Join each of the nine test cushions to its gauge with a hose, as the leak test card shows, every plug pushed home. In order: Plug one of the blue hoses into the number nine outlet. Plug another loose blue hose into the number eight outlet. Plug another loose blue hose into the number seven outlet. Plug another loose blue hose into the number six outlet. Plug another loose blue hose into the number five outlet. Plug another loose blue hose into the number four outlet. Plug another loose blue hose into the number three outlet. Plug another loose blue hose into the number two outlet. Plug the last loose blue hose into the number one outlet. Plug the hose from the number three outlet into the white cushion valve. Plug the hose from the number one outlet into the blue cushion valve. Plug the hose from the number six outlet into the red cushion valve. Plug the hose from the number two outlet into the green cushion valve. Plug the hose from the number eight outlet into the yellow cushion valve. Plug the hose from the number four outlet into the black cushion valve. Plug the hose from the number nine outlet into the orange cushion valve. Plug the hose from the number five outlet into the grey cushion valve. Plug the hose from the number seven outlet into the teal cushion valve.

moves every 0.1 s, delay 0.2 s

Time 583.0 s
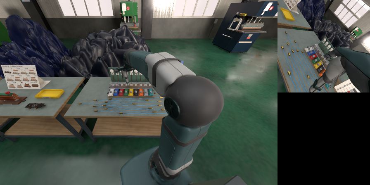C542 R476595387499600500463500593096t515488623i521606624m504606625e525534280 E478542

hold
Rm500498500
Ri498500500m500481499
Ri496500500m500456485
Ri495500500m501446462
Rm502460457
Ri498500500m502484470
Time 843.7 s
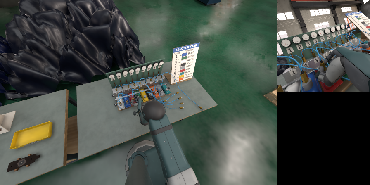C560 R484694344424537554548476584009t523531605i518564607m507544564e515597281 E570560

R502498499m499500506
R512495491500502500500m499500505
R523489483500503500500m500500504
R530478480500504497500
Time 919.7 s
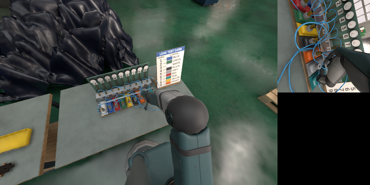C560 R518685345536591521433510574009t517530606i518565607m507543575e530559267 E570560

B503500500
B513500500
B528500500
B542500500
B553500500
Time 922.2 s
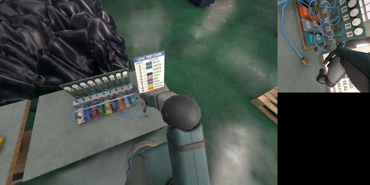C560 R515695342536591522431510572009t517530606i518565607m507543575e527566272 E570560

R491527491
R494524494
R496518496500499500500
R498514498
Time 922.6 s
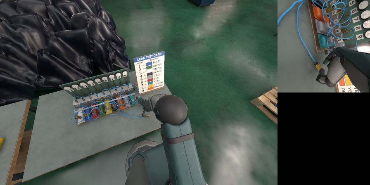C560 R511707338535591523429510570009t517530606i518565607m507543575e524574276 E570560

R499512499
R500513499
R501513497t500505500i500498502
hold
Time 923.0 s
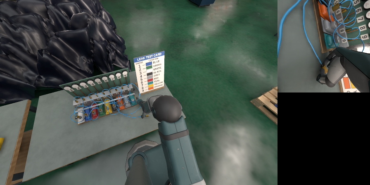C560 R510711339534591524429508569008t517530606i518562605m507543575e522578278 E570560

R502512496
Rt501502499i499501503m500500499
Rt503510495i501495499m500500497
Rt504517491i502489496
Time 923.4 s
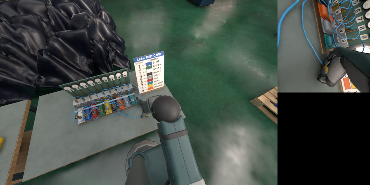C560 R509711339534591525429508570004t516532606i519560604m507543575e522578278 E570560

Rt503518490i502487495m500500497
Rt503519491i502486496m500500497
R505510496t502519490m500500497
R507508496i499487494m500500497
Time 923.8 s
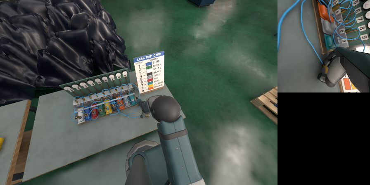C560 R508711339533591525429507570002t518534605i522558604m507543570e522578278 E570560

R507504497
R507500497i499486493m500500497
R507491498
R506478499t504519488i500483491m500500497
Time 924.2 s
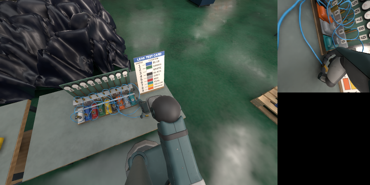C560 R509710338534591524429508570001t517535605i522559605m507543568e522576276 E570560

R503466501t503516491i500486493m500500497
R502463500t503512494i500489495m500500497
R501463500t502510495i501492497m500501498
R501464500
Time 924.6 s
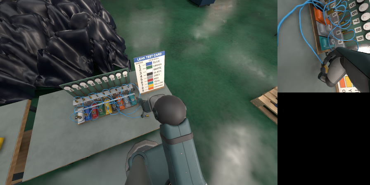C560 R510700337535591524428509569001t517535606i518559606m507543564e524567271 E570560

R501472500t501510495m500502499
R501486500m500501500
hold
R500500501
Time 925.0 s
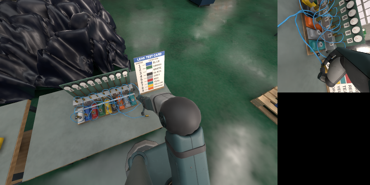C560 R510688337535591523428510569003t517534606i518559607m507545562e526559266 E570560

hold
R500499499500501501500
R498494499501505505500
R495487499502510509500
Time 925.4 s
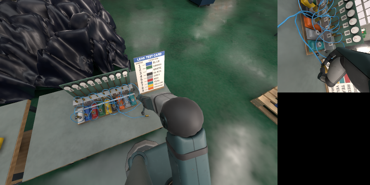C560 R510687337535591523428510569003t517534606i518559607m507545562e526558266 E570560

R493483499503513513500
R492482498503514514500
R492484498503513515500
R491485498503513515500
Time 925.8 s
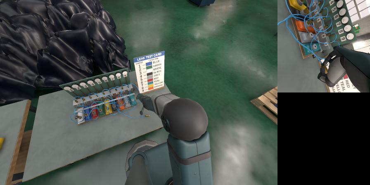C560 R508682337525594522439498579003t517534606i518559607m507545562e526555262 E570560

R491487498503513515500
R491487498503512515500
R491488498503512516500
R491490497502511516500
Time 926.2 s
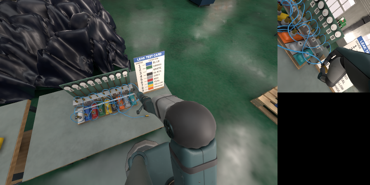C560 R504676336508597522457483589003t517534606i518559607m507545562e526552259 E570560

R490491497502511516500
R489492497502510517500
R489493498502510517500
R489494497502510517500
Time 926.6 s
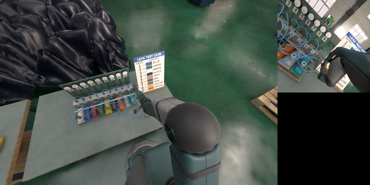C560 R499672335490596526477473593003t517535606i518559607m507545562e525550258 E570560

R489495497502509518500
R489496497501509518500
R488497497501508518500
R487497497501507518500
